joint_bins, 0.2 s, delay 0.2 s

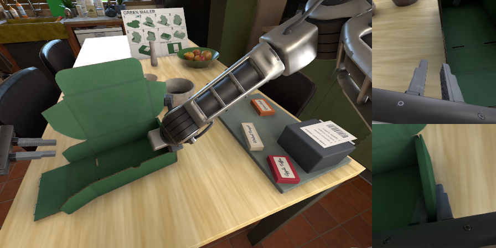R joints 110 19 -128 117 -131 55 -76, 466 -46 22, 58 13 -81, 22 -98 0, 9. L joints 52 69 -62 85 -40 60 -106, 483 266 61, 23 -85 -47, -94 -7 -35, 22. Torso joints 443. Base. Head -15 42. Camera 121 -22 398, 72 -19 -67, -26 -97 0

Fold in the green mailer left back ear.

127 128 128 128 127 128 128 0 137 127 120 145 87 113 139 51 129 128 128 128 128 128
